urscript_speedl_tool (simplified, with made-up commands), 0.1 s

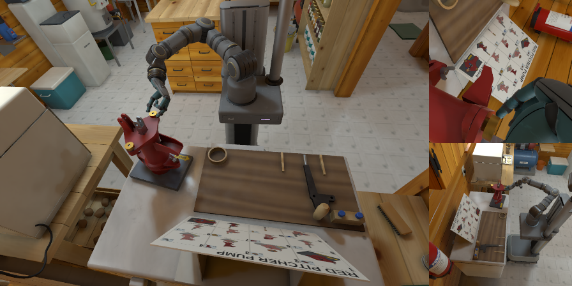R -258 471 537, -52 50 -69, 80 1 -60, 24, tips 13 14 104, 12 64 105, 6 36 62. Base. Camera 722, -7 78 63, 100 9 0

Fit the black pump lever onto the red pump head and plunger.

speedl(in_tool([-0.098, 0.025, -0.058, -0.37, 0.09, -0.18]), a=5)
rq_move(230)
set_thumb([0.010, 0.114, -0.020])
set_index([0.010, -0.106, -0.020])
set_middle([0.000, -0.002, -0.018])
set_base([0.000, 0.000, 0.00])
